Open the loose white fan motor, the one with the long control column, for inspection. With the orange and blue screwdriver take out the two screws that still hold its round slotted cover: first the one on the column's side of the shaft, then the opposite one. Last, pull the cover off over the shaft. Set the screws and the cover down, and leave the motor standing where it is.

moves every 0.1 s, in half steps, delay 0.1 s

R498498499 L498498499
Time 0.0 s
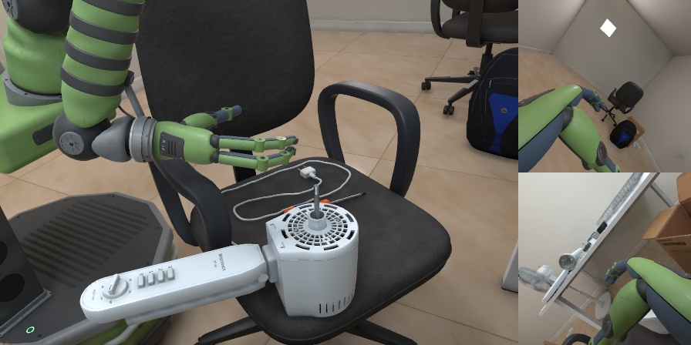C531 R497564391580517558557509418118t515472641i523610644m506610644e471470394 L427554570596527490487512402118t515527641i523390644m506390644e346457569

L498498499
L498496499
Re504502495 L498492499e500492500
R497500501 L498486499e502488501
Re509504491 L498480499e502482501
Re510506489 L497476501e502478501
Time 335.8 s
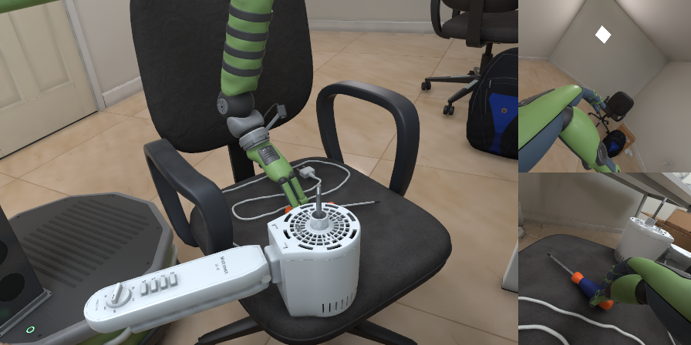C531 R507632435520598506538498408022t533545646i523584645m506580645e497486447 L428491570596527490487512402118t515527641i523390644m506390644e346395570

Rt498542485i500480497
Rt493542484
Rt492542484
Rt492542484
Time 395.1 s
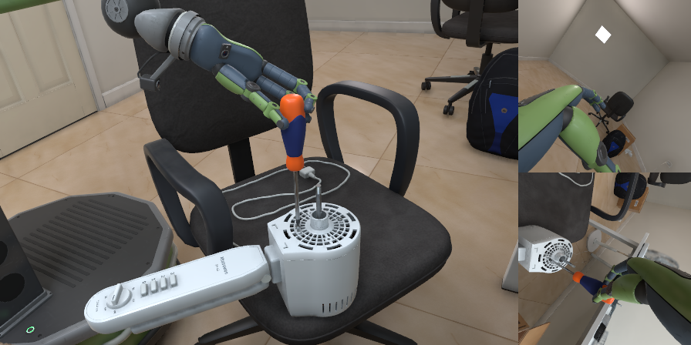C531 R504550373552535422572530562018t530551645i522588645m504581647e492433410 L427491570596527490487512402118t515527641i523390644m506390644e346395570

R495510497498496504500
hold
hold
R496510500
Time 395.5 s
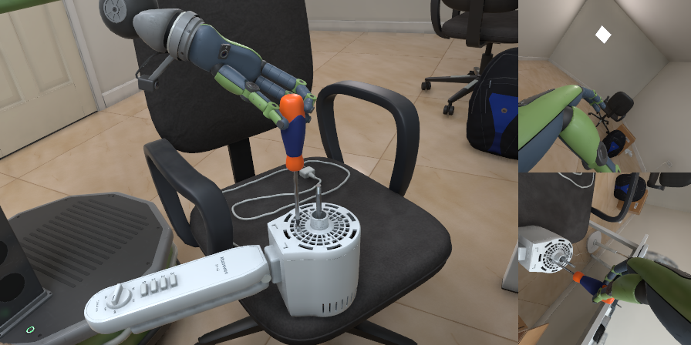C531 R504550373553535423572530563018t530551645i522588645m504581647e492434410 L427491570596527490487512402118t515527641i523390644m506390644e346395570

R495510497498490504500
R495512493498474504500
R495512488498460504500
R496512485498452504500
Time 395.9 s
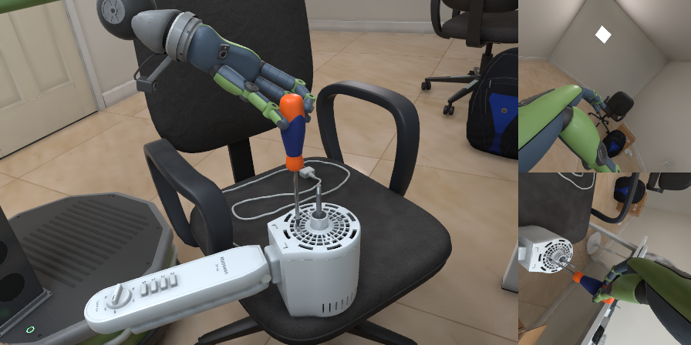C531 R504550372556534425569530566018t530551645i522588645m504581647e492434409 L427491570596527490487512402118t515527641i523390644m506390644e346395570

R495512487498456504500
hold
R495510496
hold
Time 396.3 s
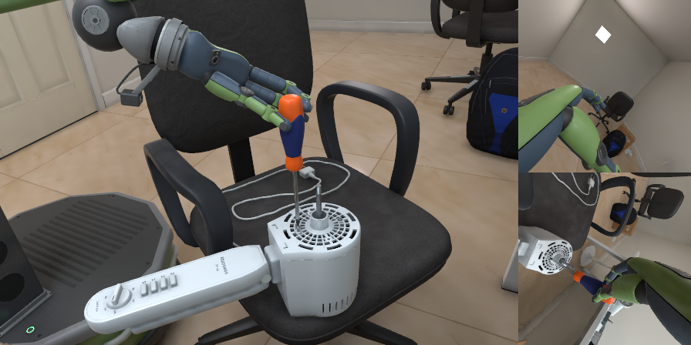C531 R505550371571534438554530579018t530551645i522588645m504580647e491438406 L427491570596527490487512402118t515527641i523390644m506390644e346395570

R496508498498494504500
hold
hold
Ri502484499
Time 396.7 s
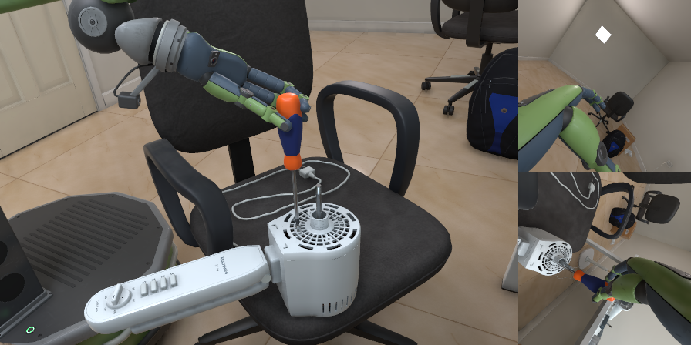C531 R505550371573534441552530580016t530552644i522588645m505578646e491438406 L427491570596527490487512402118t515527641i523390644m506390644e346395570

R496510500498500504500
R496508503498512504500
R496508507498526504500
R497508510498538504500
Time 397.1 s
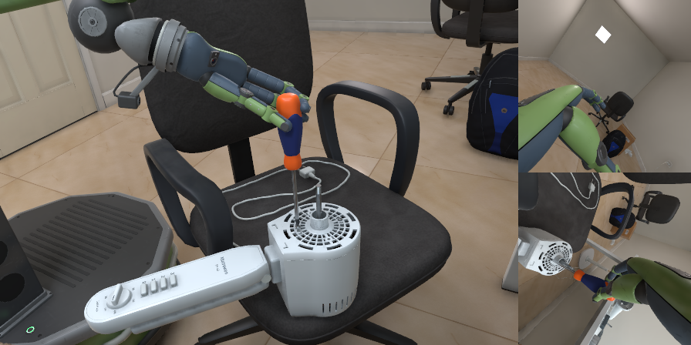C531 R505550371572534440553530580016t530553644i521589645m505579647e491438406 L427491570596527490487512402118t515527641i523390644m506390644e346395570

R497508512498542504500e506484521
R497508512498544504500
R496508513498546504500
R497508514499546502500
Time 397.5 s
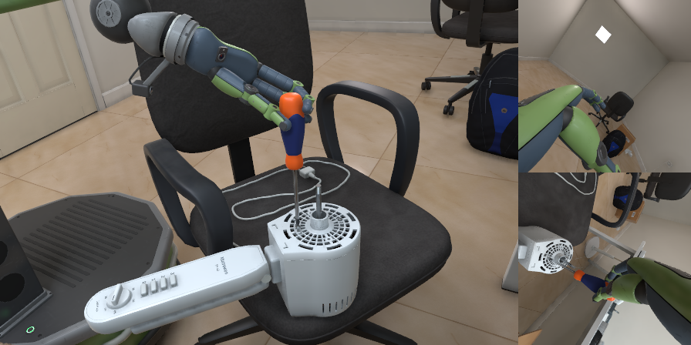C531 R505551372557535426568530567016t530553644i521589645m505579647e492434409 L427491570596527490487512402118t515527641i523390644m506390644e346395570

R498506513499546502500
R498506513498546504500
R499506511500544504500
R496506507500534504500
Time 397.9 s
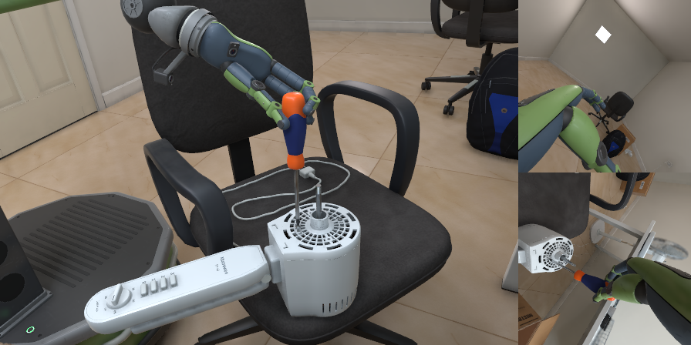C531 R504551374538535414582530548016t529553644i522589645m505579646e493432414 L428491570596527490487512402118t515527641i523390644m506390644e346395570

R496506505
hold
hold
hold
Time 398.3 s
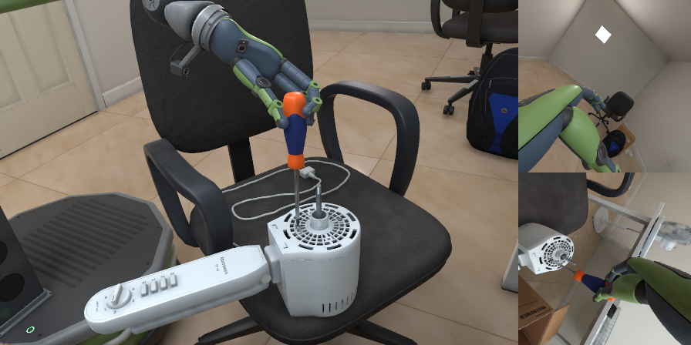C531 R503551374525535410588530536016t529553644i522589645m505579646e493430417 L428491570596527490487512402118t515527641i523390644m506390644e346395570

hold
R498506504499516502500e502500505
R499506506499532502500
R502506510499544502500
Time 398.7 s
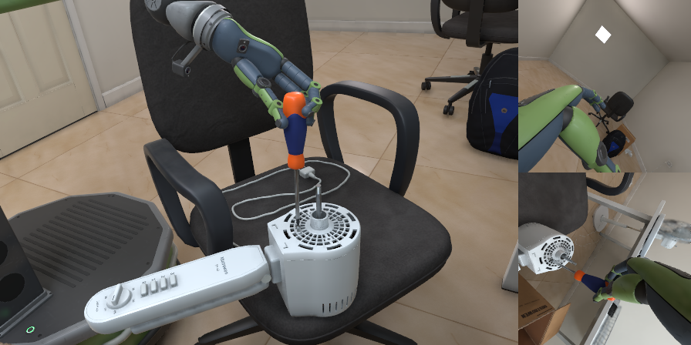C531 R503551374522535409590530533016t529553644i522590645m505579646e493430417 L427491570596527490487512402118t515527641i523390644m506390644e346395570

R504506511501550503500
R505506512501552503500
R505504512501550503500
R503504508501538503500
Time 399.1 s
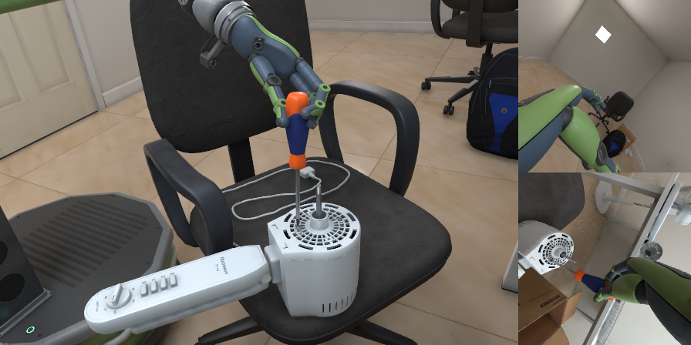C531 R503551376498535406595530509015t528554644i523591645m506577646e494428421 L428491570596527490487512402118t515527641i523390644m506390644e346395570

hold
Ri500479499m501493498
Ri500478499
hold
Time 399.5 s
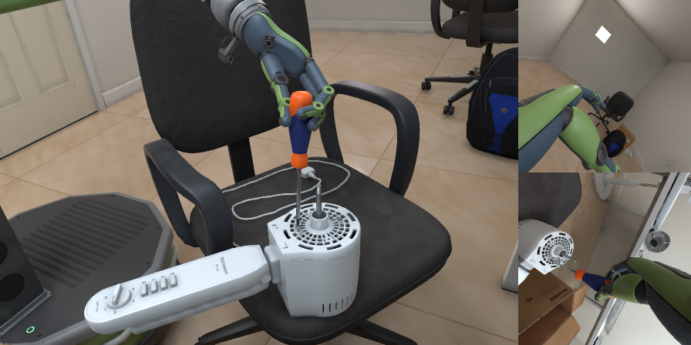C531 R503551377487535407595530497010t527558644i523593645m506573645e494427423 L428491570596527490487512402118t515527641i523390644m506390644e346395570

Rm500494499
R495500497501496503500m500495499e498500490
R494496495501488503500
R493486492501484503500
R493476492
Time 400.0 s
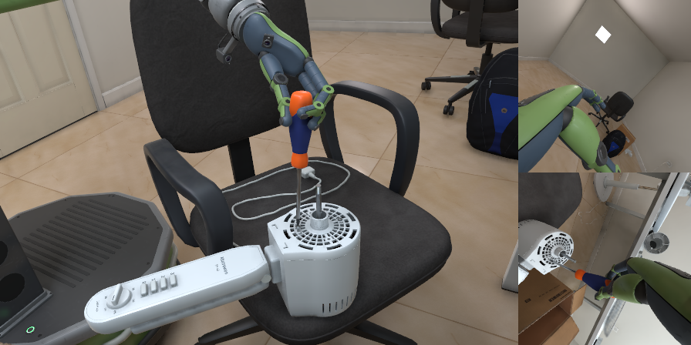C531 R503551377488535407595530500010t527558643i523593645m506574645e494427423 L428491570596527490487512402118t515527641i523390644m506390644e346395570

R495464496
R496456498499498502500
R498458499
hold
